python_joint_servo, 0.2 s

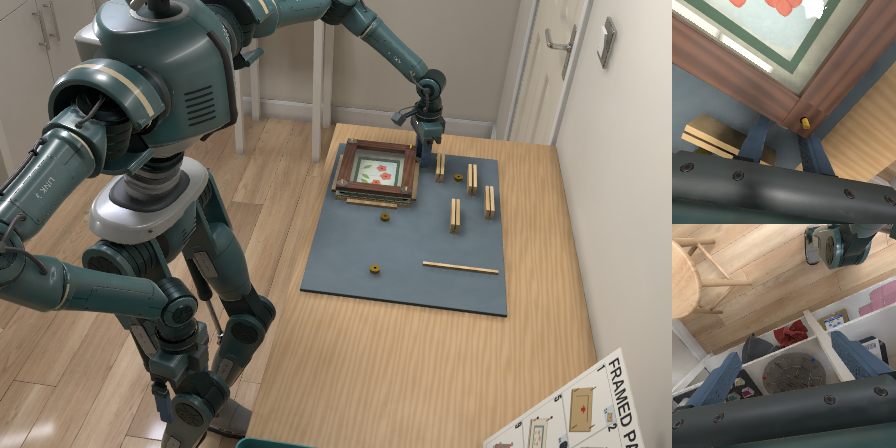R joints 71 86 -123 129 -130 54 -123, 222 -352 16, 0 -1 -100, 1 100 -1, 110. L joints 75 70 -111 73 -84 56 -146, 420 524 22, 0 0 -100, -52 85 0, 36. Torso joints 461. Base. Camera 702 -1020 1003, -25 75 -61, 94 34 4
right.servo_j([1.242, 1.505, -2.147, 2.251, -2.266, 0.937, -2.141])
right.gripper.move(0.110)
left.servo_j([1.316, 1.215, -1.930, 1.266, -1.470, 0.971, -2.553])
left.gripper.move(0.036)
torso.move(0.461)
base.move(0.000, 0.000, 0.000)

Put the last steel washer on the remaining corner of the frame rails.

left.servo_j([1.313, 1.217, -1.926, 1.261, -1.458, 0.969, -2.566])
left.gripper.move(0.020)
